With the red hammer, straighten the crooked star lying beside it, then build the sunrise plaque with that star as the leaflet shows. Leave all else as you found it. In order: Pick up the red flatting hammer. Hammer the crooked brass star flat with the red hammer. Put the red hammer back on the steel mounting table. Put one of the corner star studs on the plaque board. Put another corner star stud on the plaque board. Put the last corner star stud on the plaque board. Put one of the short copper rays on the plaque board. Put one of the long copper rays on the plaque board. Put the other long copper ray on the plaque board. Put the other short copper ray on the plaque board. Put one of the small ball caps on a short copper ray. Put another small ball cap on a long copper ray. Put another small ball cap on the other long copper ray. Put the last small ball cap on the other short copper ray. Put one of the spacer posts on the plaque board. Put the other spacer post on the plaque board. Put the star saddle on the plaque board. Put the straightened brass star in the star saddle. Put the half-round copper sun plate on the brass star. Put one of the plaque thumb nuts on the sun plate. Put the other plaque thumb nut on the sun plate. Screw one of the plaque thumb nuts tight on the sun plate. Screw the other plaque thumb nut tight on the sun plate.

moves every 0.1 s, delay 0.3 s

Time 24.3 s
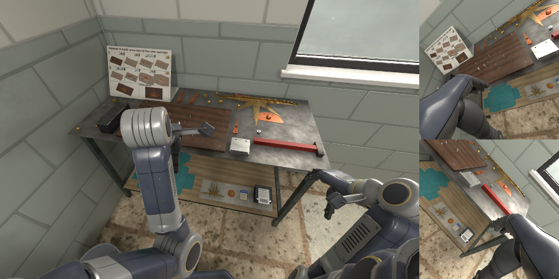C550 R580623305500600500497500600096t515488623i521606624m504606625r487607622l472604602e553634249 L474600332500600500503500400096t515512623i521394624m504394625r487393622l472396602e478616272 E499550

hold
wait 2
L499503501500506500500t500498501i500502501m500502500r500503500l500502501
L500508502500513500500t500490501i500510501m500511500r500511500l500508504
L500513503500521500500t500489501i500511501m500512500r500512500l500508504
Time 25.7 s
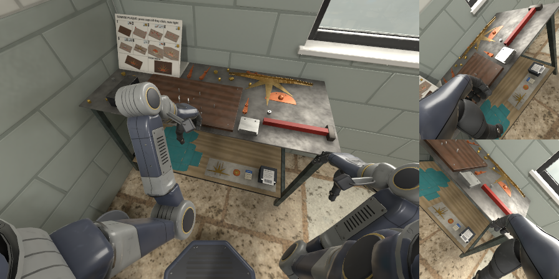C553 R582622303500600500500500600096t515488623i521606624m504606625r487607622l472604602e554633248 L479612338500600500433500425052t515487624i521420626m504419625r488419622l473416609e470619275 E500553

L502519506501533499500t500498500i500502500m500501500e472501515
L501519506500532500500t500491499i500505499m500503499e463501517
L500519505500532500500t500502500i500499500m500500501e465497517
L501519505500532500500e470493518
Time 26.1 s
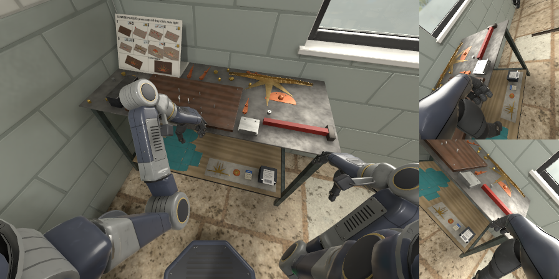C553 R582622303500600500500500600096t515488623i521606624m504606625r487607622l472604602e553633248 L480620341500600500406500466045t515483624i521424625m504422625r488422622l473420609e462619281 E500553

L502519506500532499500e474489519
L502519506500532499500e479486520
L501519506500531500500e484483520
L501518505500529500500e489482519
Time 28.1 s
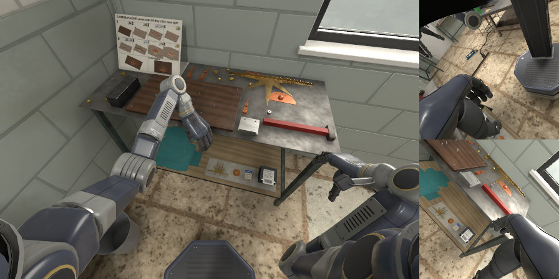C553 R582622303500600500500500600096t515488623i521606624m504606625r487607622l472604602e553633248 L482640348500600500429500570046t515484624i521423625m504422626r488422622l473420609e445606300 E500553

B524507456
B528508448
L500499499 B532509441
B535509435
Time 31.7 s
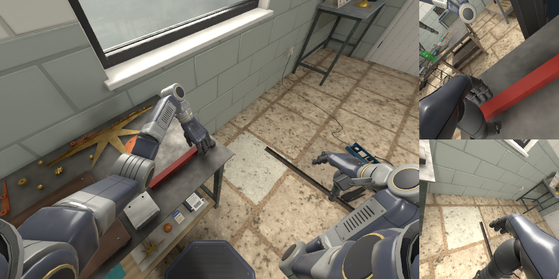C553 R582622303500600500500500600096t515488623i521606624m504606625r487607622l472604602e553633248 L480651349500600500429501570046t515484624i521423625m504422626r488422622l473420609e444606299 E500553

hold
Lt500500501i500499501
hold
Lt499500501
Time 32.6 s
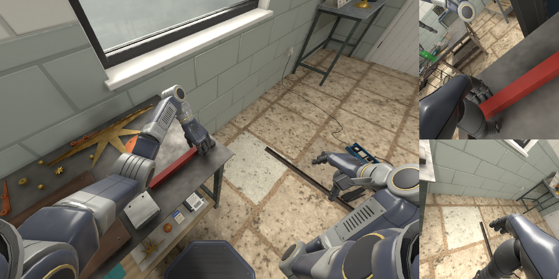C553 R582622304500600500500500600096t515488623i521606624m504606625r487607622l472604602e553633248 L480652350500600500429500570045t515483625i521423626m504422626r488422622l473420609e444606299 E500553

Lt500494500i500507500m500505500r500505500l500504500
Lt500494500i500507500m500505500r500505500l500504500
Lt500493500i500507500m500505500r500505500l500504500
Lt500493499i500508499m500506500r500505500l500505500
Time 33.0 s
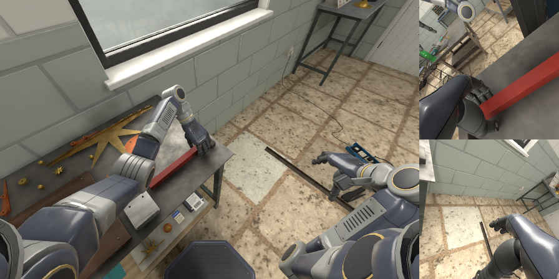C553 R582622304500600500500500600096t515488623i521606624m504606625r487607622l472604602e553633248 L480652350500600500429500570038t515480625i521426626m504428625r488427622l473425609e444606299 E500553

Lt500493499i500509499m500505500r500505500l500505500
Lt500494499i500508499m500506499r500505500l500505500
Lt500495500i500501500m500501500r500506500l500505500
Ri499500500m500493500r500499500 Lt500496499i500502499m500501499r500501500l500506500
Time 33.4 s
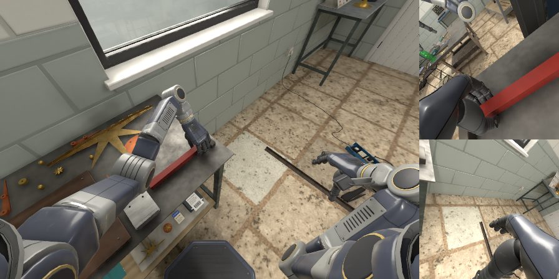C553 R582622304500600500500500600096t515488623i521606624m504606625r487607622l472604602e553633248 L480652350500600500429500570025t515474625i521433626m504434626r488433622l473430609e444606299 E500553

Ri497500500m500467494r500480501l501492504 Lt500495498i500502499r500502499
Ri495500500m501445473r501448487l503463506 Li500503499m500502499l500501500
Ri495500500m502450457r502438457l507439486 Lt500494499i500504500m500503500l500501500
Rm502473461r502459447l506447460 Lr500501500
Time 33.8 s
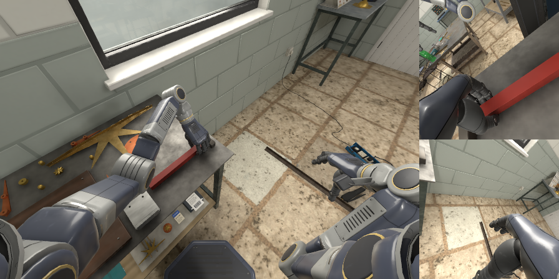C553 R582622304500600500500500600096t515488623i521606624m504601625r487605622l472604602e553633248 L480652350500600500429500570022t515472625i521435625m504435625r487436622l472436610e444606299 E500553

Rr502487461l504474456
Rm501497492r501499488l500496474
Rm500499495r500500498l500500492
Rm500500496r500500498l501500498
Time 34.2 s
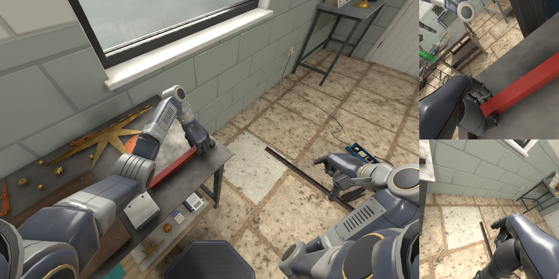C553 R582622304500600500500500600072t515488623i515605624m506545582r489540575l479539579e553633248 L480652349500600500429500570022t515473625i521436626m504436626r487436622l472437610e444606299 E500553

Rr500500496l501501496 Lt502481494i500509497m500505498r500503499l501502499
R495499501500498500500t500506502i500488502r500500497 L498499499500499501500t503469488i499516494m500508496r501505498l501503499
R485499504501493498500t500512502i500483502 L497489499t504465485i499518493m500510496
R473499508501486497500t500511501i500485501 L491480503500495500500l500502500
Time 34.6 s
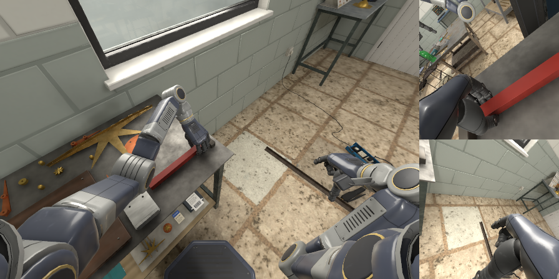C553 R582622304500600500500500600072t515488623i515605624m506543575r490540568l479538563e553633248 L480652349500600500429500570021t515472625i521436626m504436626r487436622l472437610e444606299 E500553

R459499512501479496500t500511500i500489500 L478476512501485499500
R449499515502475494500t500509500i500489500 L464477519501477500500t502467486i499520493r500503499
R444499517503472494500t500510500i500490500 L457483523500472500500m501510496l500502500
R443499518503470495500t500510500i500496500 L455488524500470500500
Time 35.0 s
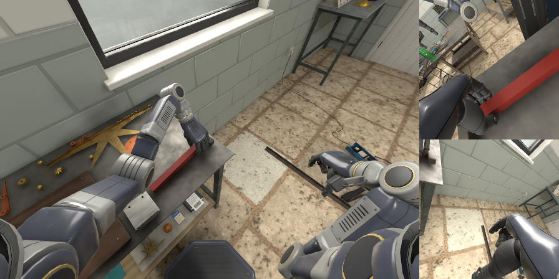C553 R574622306503600501485500599052t515499625i515588626m506544574r490540566l479539560e552633247 L477647350499600500425500566019t517470624i521436626m503437625r488438621l473439609e441606298 E500553

R443499519504470495500t500509500i500498500 L455491525501470500500
R443499518505470495500t500502500i500493499 L455490525501470501500t500468486l500502500
R443499518505470496500t500499500i500499500 L455489524501470501500
R443499518505470497500t500501500i500498500 L455489524501471500500
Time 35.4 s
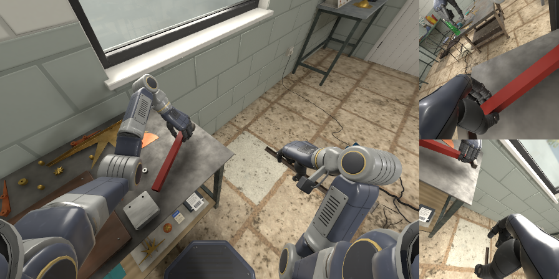C553 R550622314511599507445500583035t515511625i515579626m506544574r490540566l479539560e553633249 L459642361500600499404500529018t517470624i520435626m503437625r488438621l473440609e433605298 E500553

R444500518506470497500t500514498i501489498m500500498r500500498l500500498 L456490524501471500500
R444500518507470498500t500504500i500501500m500500499r500500501l500499500 L456490525501470501500
R445499518507470499500m500500501r500500501 L456490524500470501500
R446499519507470500500m500500501l500500501 L458489523501472500500
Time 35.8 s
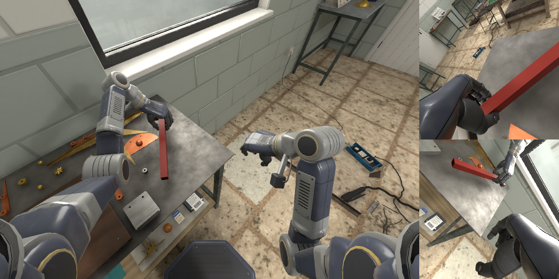C553 R525622323511597519414500550031t515514625i515575625m506544574r490540566l479539560e554631259 L439639372500600500401500484018t517470624i520435626m503437625r488438621l472440610e425602299 E500553

R446499519507470501500t500498500 L463490520501475500500t499468486i501521492
R446499519507470501500i500501500 L470491517501479501500
R446499519507471502500 L479492512501485501500
R447499520507471503500 L487493507501491501500
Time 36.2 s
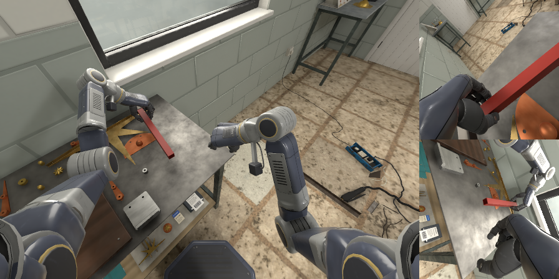C553 R500622332502595532400500507028t515517625i515576625m506543574r490540566l479539560e553626273 L420636383500600500418500443018t517470624i520435626m503437625r488438621l472440610e420598300 E500553

R447499520507470503500 L496494502501496501500t498468486r500502500l501501499
R449498519506471504500
R455498518506474504500 L502497498
R463498515505479504500 L501496498500500500500
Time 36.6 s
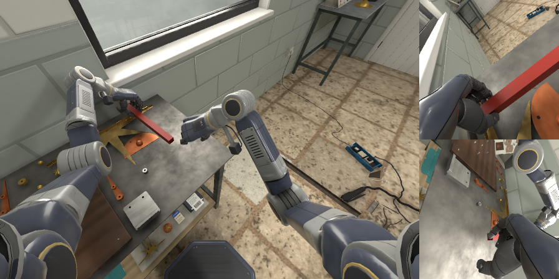C553 R475622340485591538407500463029t515517625i515577625m506543574r490540566l479539560e546616289 L411634388499600500431500428019t517470624i522436626m504437625r488438621l472440610e418595300 E500553

R473498511504484504500 L501496498t498468486r500504499
R483498506502490503500
R493498502501496501500
hold
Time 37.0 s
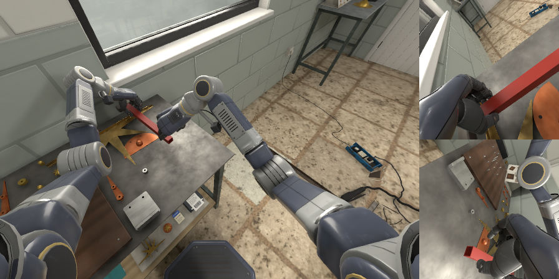C553 R456622347468588535426500432029t515517625i515577625m506543574r490540566l479539560e536604299 L411635387499600500431499427019t516470624i522436626m504437625r488437622l473439609e418596300 E500553

hold
R502499499
hold
R502499499 L502496498
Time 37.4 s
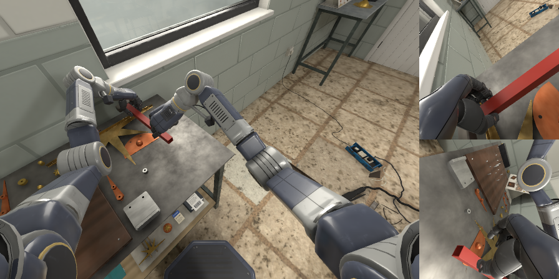C553 R452621349464587534431500428029t515517625i515577625m506543574r490540566l479539560e534602300 L411635388499600500431499428019t516470624i522436626m504437625r487438622l473439609e418596300 E500553

R503498498 L503495498
hold
hold
hold
R502510503500497501500
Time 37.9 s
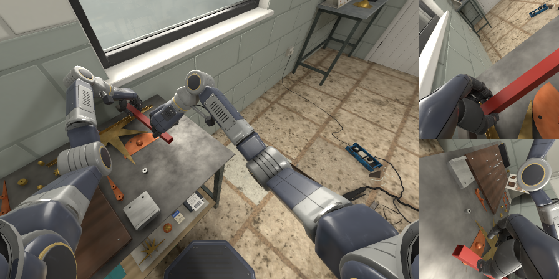C553 R453621349464587535431500428029t515517625i515577625m506543574r490540566l479539560e535602300 L412634388499600500431499427019t516470624i522436626m504437625r487438622l473439609e418596300 E500553

R502522508501495501500
R500528511501495500500
R499528511500495500500 Lt497468486i498520492r501504499
R496524508
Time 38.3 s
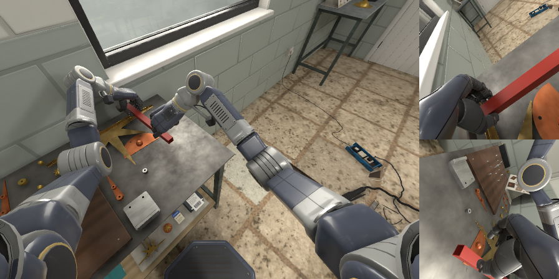C553 R453625350463587533433500426029t515517625i515577625m506543574r490540566l479539560e534602300 L412634388499600500431499428019t516470624i522436626m504437625r487438622l473439609e418596300 E500553

R495518505
R497508502501500500500
hold
hold
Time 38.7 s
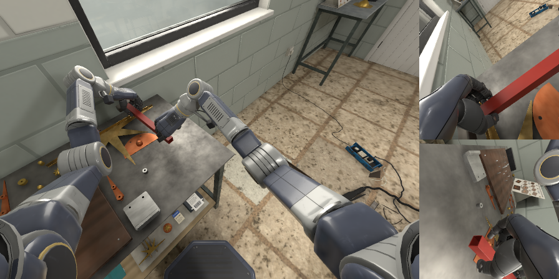C553 R451637355461587531437499423029t515517625i515577625m506543574r490540566l479539560e530599301 L412634387499600500431499428019t515470624i521436626m504437625r488438622l473439609e418596300 E500553

Rt500505500i500496500
Rt500506500i500495500
Ri500495500
R501499498t500505500i500495500
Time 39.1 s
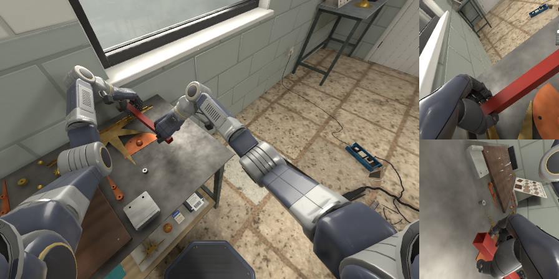C553 R450638356461587532437500423027t515517625i515576625m506543574r490540566l479539560e529598301 L412634387499600500431499428019t515470624i521436626m504437625r488438622l473439609e418596300 E500553

Rt500504500i500495500
Rt500505500i500495500
Rt500505500i500495500
Rt500505500i500495500
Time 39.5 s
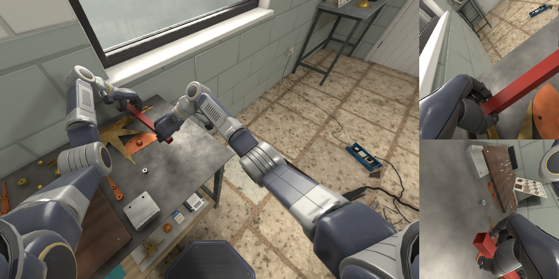C553 R450638356461587532437500423017t515524625i515570626m506543574r490540566l479539560e529598301 L412634387499600500431499428019t515470624i521436626m504437625r488438622l473439609e418596300 E500553

Rt500505500i500495500
Rt500501499i500498499
Rt501513496i502486496m500500499r500500498l500500498
Rt502525490i504475490m500500497r500500497
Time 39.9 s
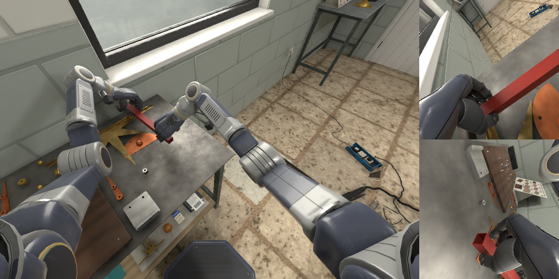C553 R450638356461587532437500423011t515528625i515565626m506543574r490540566l479539560e529598301 L412634388499600500431499427019t515470624i521436626m504437625r488438622l473439609e418596300 E500553

Rt504533486i506468486r500500497l501500497
Rm500500497r500500497
Ri506468485m500500497r500500497l501501497
Rm500500497r500500497
Rm500500497r500500497l500500498
Rm500500497r500500497l500500498
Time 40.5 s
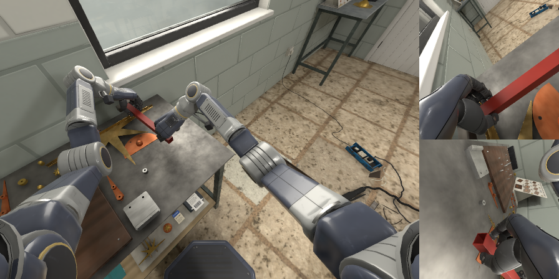C553 R450638356461587532437500423008t515531624i515564625m506544570r490540562l479539556e529598301 L412634387499600500431499427019t515470624i521436626m504437625r488438622l473439609e418596300 E500553

hold
Rm500500497r500501498l500501498
hold
hold
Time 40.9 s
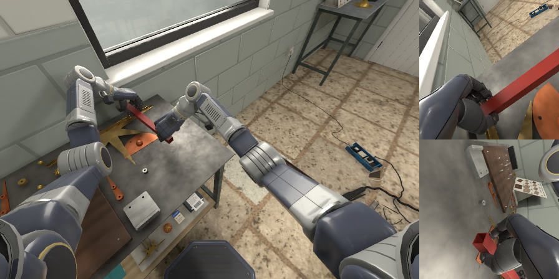C553 R450638356461587532437500423008t516531624i516564625m507544566r490540558l479540553e529598301 L412634387499600500431500427019t515470624i521436626m504437625r488438622l473439609e418596300 E500553

Rm500501498r499501499l500501499
hold
hold
Rr500501499
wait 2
R501498497 L503484497503500503500t496468486m501509497
R500497496 L505471495506500506500
R500496495500501500500 L509460491508500509500
R500496494500502500500 L512455488509500510500
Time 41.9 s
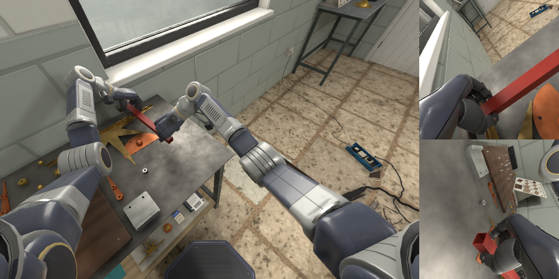C553 R450638355461587532437500423009t516531624i516564625m507545563r490542556l478542551e529598301 L412634387499600500431499427019t515470624i521436626m504437625r488438622l473439609e419597299 E500553

R499496494500503500500 L517451485510501511500
R498495494 L520450481511501511500
R498495493500502500500 L523452477511501512500
R498495493500503500500 L525455474511501512500t499467487m501508497
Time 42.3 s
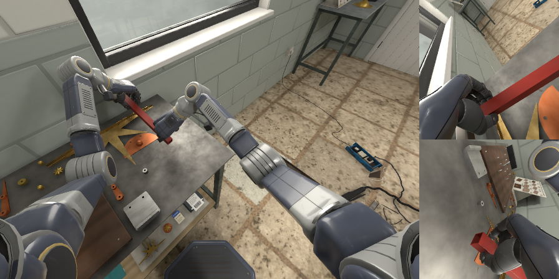C553 R450637354462586532435500424009t516531624i516564625m507545563r490542556l478542551e530600300 L415618384485598514431500427019t514471624i521437625m504437626r488438622l473439609e421604296 E500553

R499495494500503500500 L527461473511501511500
R499496495500502500500 L526467473510500510500t501466486i499518493l499502500
R499498496 L524475475508500508500
R499498497500501499500 L520483480506500506500t501473491i499513495m500505498r500503499l498501500
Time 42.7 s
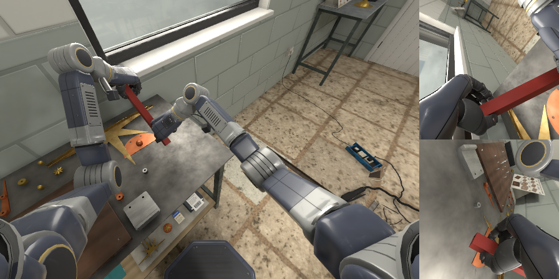C553 R448635352463586534432500427009t516531624i516564625m507545563r490542556l478542551e531602299 L424599375468590531430500429019t513472624i521437625m505437626r488438622l474438609e424609292 E500553

R500499498 L512491488503500503500t501491498i499505499m500502499r500501500l499501500
L507495494t501501500i500499500m500499500r500499500l499500500
R500499500499501499500 L504497497t502502500i500498500m500498500r500498500l499498500
R500497500 Lt501503500i500497500m500497500r500497499l500498500
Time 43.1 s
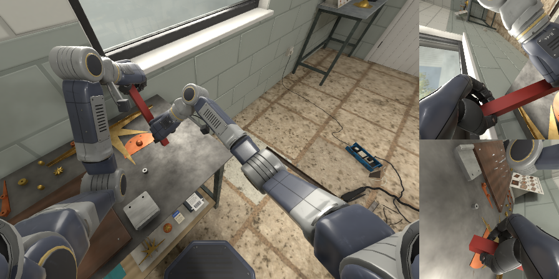C553 R448634351463586535431500427009t514529624i516563625m507545563r490542556l478542551e531604298 L431590367458580542430500429020t511472625i521437625m505437626r488437622l475438609e426612290 E500553

Lt501508500i500491500m500492500r500492500l499489500
Lt502510500i500488500m500489500r500490500l499486500
Lr500490500l499487500
Lt502504500m499495500
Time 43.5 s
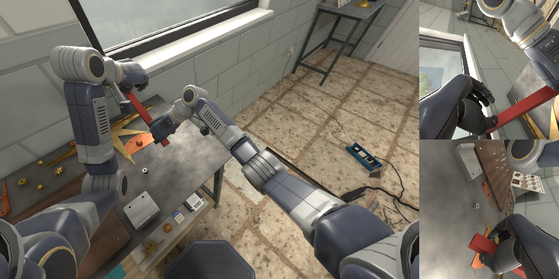C553 R447634352464586536430500428009t515530624i516563625m507545563r490542556l478542551e531603299 L432589367458581542430500429025t512475625i521435625m505434626r488434622l474436609e426611291 E500553

Lt501501500l499498500
Lm499499499
hold
hold
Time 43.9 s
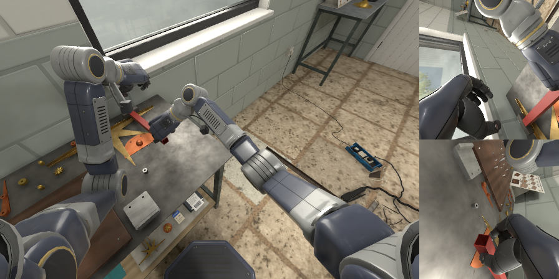C553 R447634351464586535430500428009t515530624i516563625m507545563r490542556l478542551e531603299 L432589367458581541430500429045t514483625i521424625m504424626r488423622l473421610e426611291 E500553

hold
Rt505533486i505470486r500501500 L496508503497500497500
L491519509493500493500
L485531515489499489500
L480540519487499487500
L477545521485500485500
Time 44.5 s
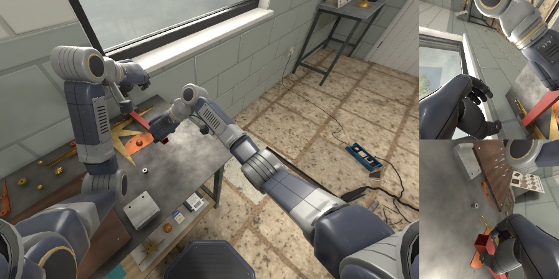C553 R447634351464586535431500428009t515530624i516563625m507545563r490543556l478542551e531603299 L431592368461584538430500429045t515483625i521424625m504423625r488423622l472421610e426611291 E500553

L477547521485500484500
L480547518486500484500
L483545516486500485500
L488543512487500486500
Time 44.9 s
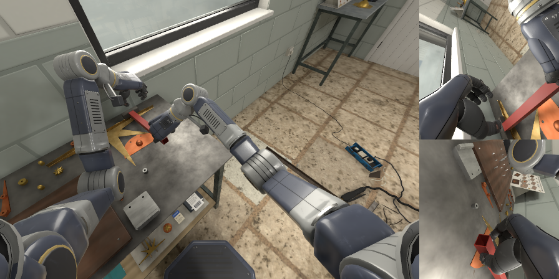C553 R447634351464586535431500428009t515530624i515563625m507545563r490543556l478542551e531603299 L422611376480596519430499428045t515483625i521424625m504423625r488423622l472421610e423608293 E500553

L492542507488500487500
L496535503491500490500
L498524501494499493500t500497500i500502500m500501500r500502500
L500512499496500497500t500489500i500510500m500510500r500510500l500508500
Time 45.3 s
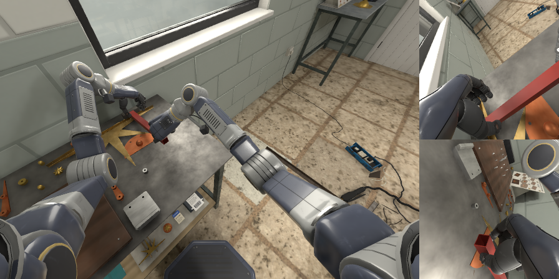C553 R448634351464586535431500428009t515530624i515563625m507545563r490543556l478542551e531603298 L416632382502600497430499428045t515483625i521424625m504423625r488423622l472421610e419599298 E500553

L501503498499500499500t500487500i500512500m500511500r500512500l500510500
Lt500488500i500512500m500512500r500512500l500510500
Lt500494499i500506500m500505500r500506500l500507500
Lt501492497i500504498m500501499r500502499l500505500
